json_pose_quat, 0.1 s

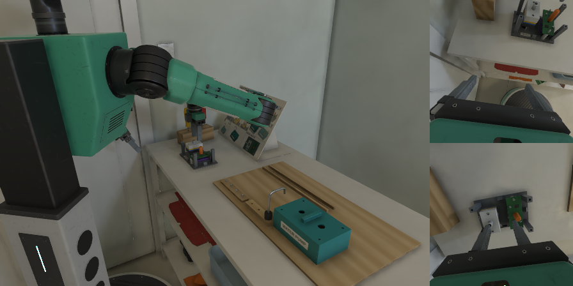R 537 -233 118, 0 0 -100, -78 -62 0, 49. L 450 36 96, 33 -41 -85, -78 -62 0, 110. Base. Camera -644 -571 610, 90 19 -40, 20 -98 -3
{"right": {"position": [0.537, -0.233, 0.118], "rotation": [0.001, 0.901, -0.434, -0.001], "gripper": 0.049}, "left": {"position": [0.450, 0.036, 0.096], "rotation": [0.117, 0.867, -0.417, 0.247], "gripper": 0.110}, "base": [0.000, 0.000, 0.000]}

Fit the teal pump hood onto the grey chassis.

{"right": {"position": [0.489, -0.280, 0.128], "rotation": [0.002, 0.901, -0.434, -0.003]}, "left": {"position": [0.450, 0.035, 0.096], "rotation": [0.116, 0.867, -0.417, 0.247]}}
